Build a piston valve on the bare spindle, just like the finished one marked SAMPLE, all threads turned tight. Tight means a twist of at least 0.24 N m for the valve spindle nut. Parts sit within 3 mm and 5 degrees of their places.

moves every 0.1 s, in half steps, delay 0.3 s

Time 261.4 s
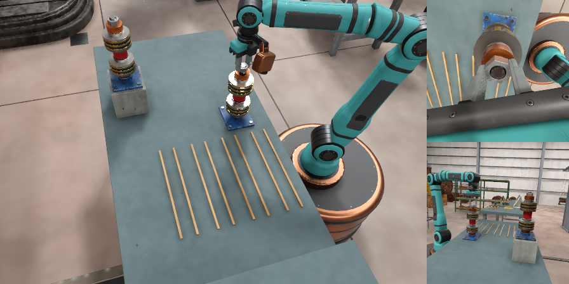C552 R535709501500600500580500560036

R502498499500572500500
R502498499500612500500
R502498499500634500500
R502498499500642500500
R502498499500644500500
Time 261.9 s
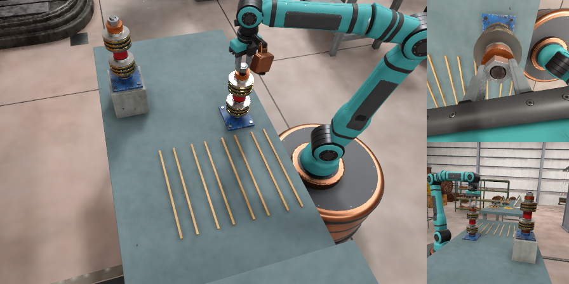C552 R535709501500600500587500549036

R502498499500646500500
R502498499500646500500
R500498500500646500500
R500498500500646500500
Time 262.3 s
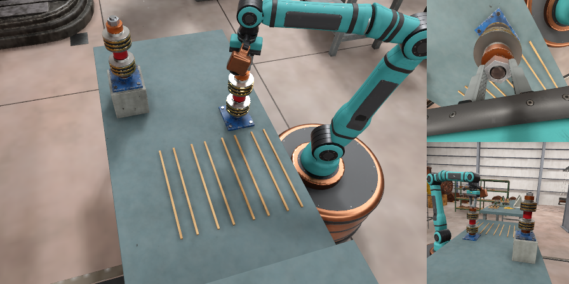C552 R536710501500600500597500476036

R500498500500646500500
R500498500500646500500
R500498500500646500500
R500498500500646500500
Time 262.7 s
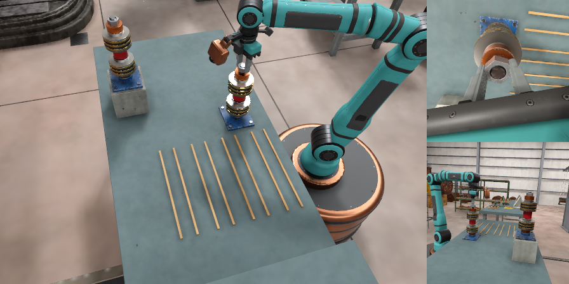C552 R536710501500600500550500414036

R500498500500646500500
R498498501500646500500
R499498503500646500500
R499498503500646500500
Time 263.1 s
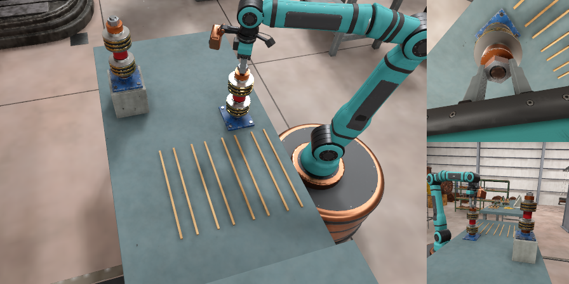C552 R536710501500600500472500404036

R499498503500646500500
R501498502500646500500
R501498502500646500500
R501498502500646500500
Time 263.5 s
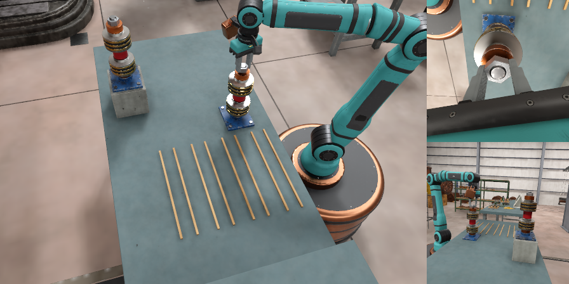C552 R536710501500600500412500453036

R502498504500646500500
R502498504500646500500
R502498504500646500500
R502498504500646500500
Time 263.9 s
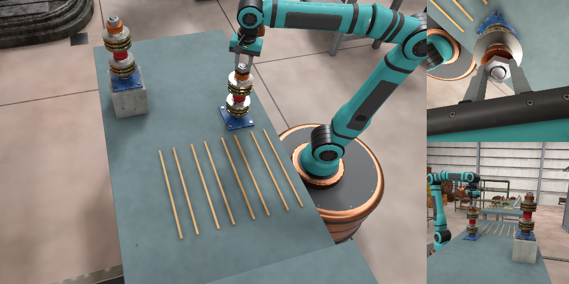C552 R535710501500600500405500532036

R504498503500618500500
R504498503500574500500
hold
hold
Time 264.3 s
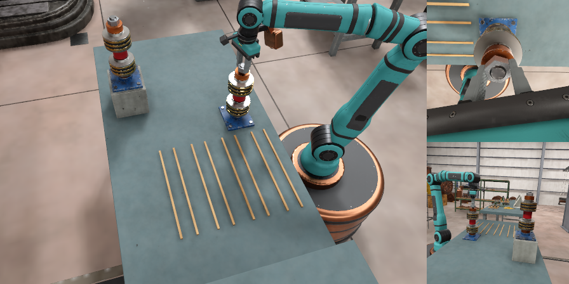C552 R535710501500600500457500590036

hold
hold
R503498501
hold
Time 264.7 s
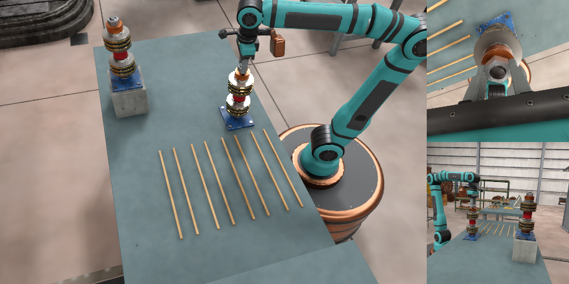C552 R535710501500600500488500599036

hold
hold
R503498501500500500500
hold
hold
hold
R503498501500500500513
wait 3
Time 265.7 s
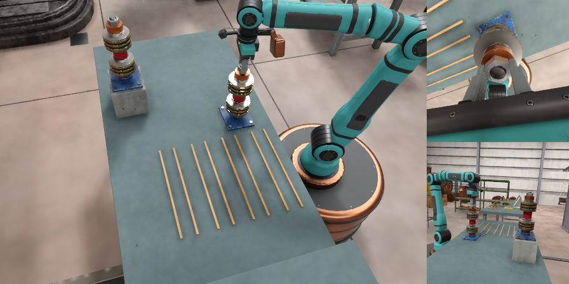C552 R535710501500600500489500599036

R502498499500498500500
R502498499500466500500
R503498501500424500500
R503498501500386500500
R503498501500364500500
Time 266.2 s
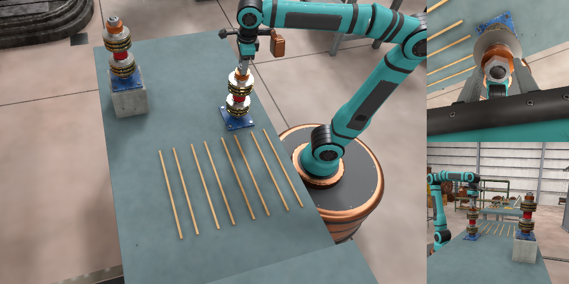C552 R535710501500600500488500599049

R503498501500356500500
R502498499500354500500
R502498499500354500500
R502498499500356500500
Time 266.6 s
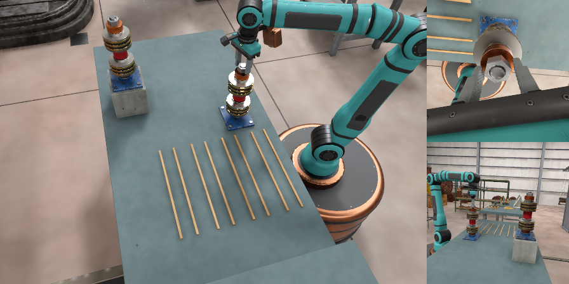C552 R535710501500600500434500575049

R503498501501356502500
R503498501501354502500
R503498501501354502500
R502498499500354500500
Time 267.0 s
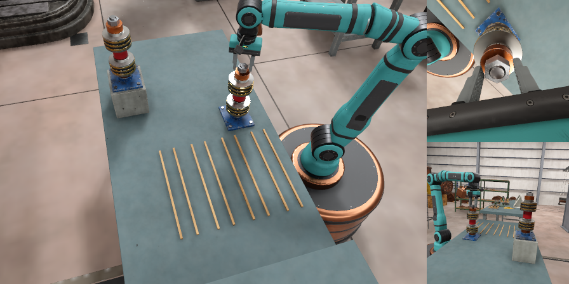C552 R535710501501600500400501505049

R502498499500354500500
R502498499498354501500
R503498501498354501500
R503498501498356501500
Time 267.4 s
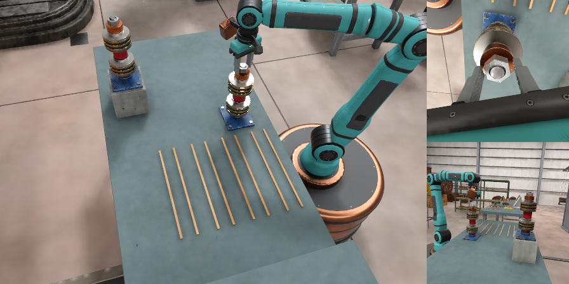C552 R535710501500600500427500431049

R503498501500356500500
R503498501500356500500
R503498501500354500500
R502498499498354501500
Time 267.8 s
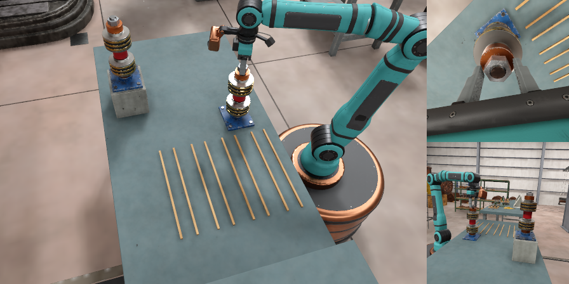C552 R535710501500600500499500400049

R502498499498354501500
R502498499500354500500
R501498502500354500500
R501496502500354500500
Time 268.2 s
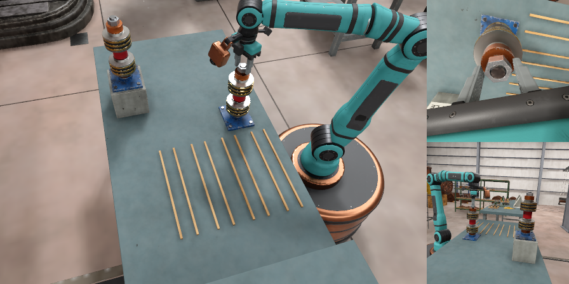C552 R535710501500600500572500430049

R501498502499356498500
R502498499500356500500
R502498499500388500500
R502498499500430500500
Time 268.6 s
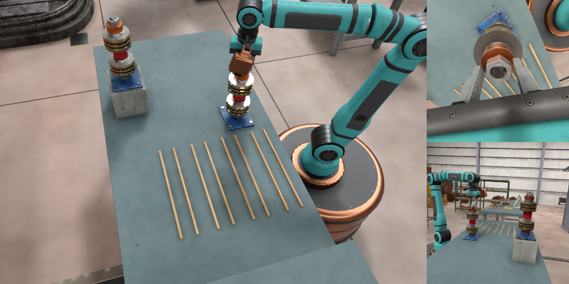C552 R535710501500600500600500503049

hold
hold
hold
hold
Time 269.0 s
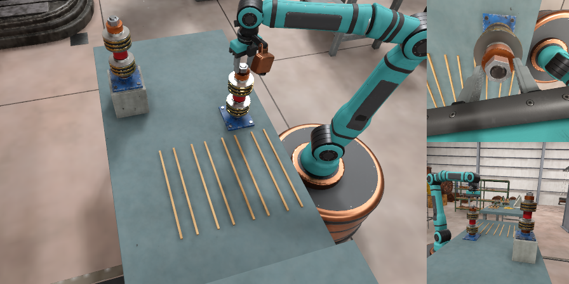C552 R535710501500600500581500558049

R503498501500500500471
hold
hold
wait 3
R502498499500514500500
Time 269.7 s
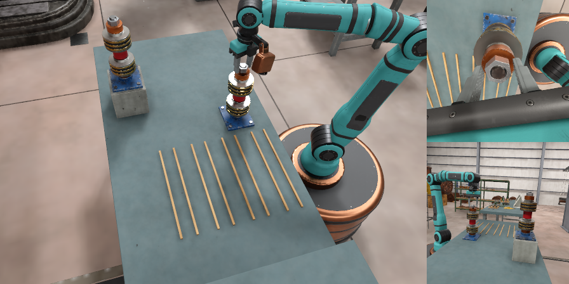C552 R535710501500600500580500560041

R502498499500554500500
R502498499500596500500
R502498499500628500500
R502498499500640500500
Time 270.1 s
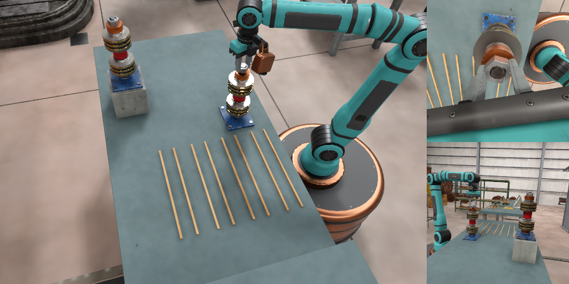C552 R535710501500600500582500557036

R502498499500644500500
R501498497500646500500
R499498498500646500500
R499498498500646500500
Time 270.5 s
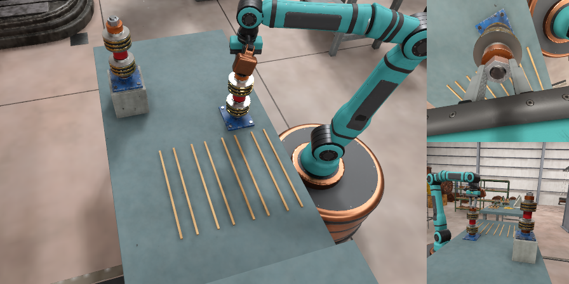C552 R536710501500600500600500494036

R499498498500646500500
R499498498500648500500
R499498498501648502500
R497498499501648502500
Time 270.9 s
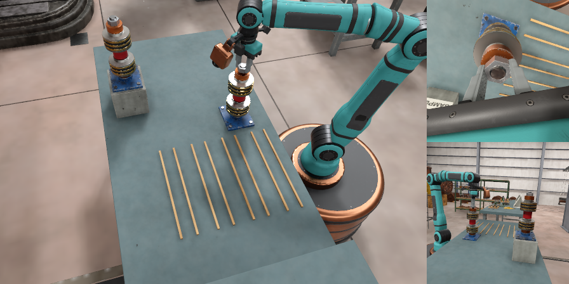C552 R536710501501600500565500424036

R498498501501646502500
R498498501501646502500
R498498501500646500500
R498498501500646500500
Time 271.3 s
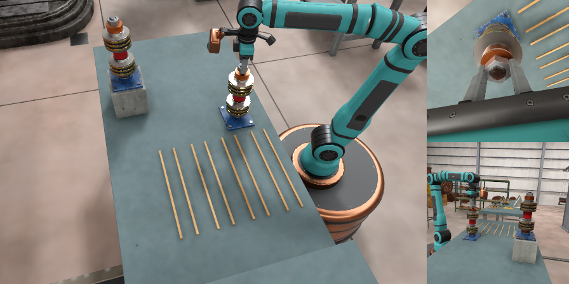C552 R536710501500600500490500400036

R498498501502646499500
R498498501502646499500
R499498503502646499500
R499498503502648499500
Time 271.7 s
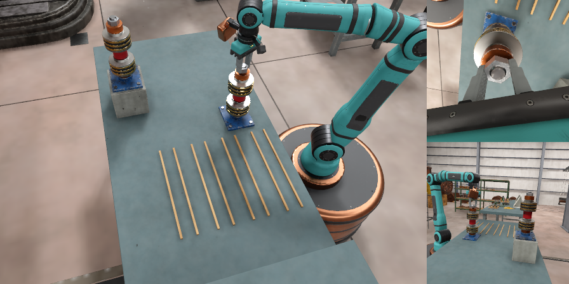C552 R536710501500600499422500438036

R499498503502648499500
R501498502502648499500
R501498502500646500500
R501498502500646500500
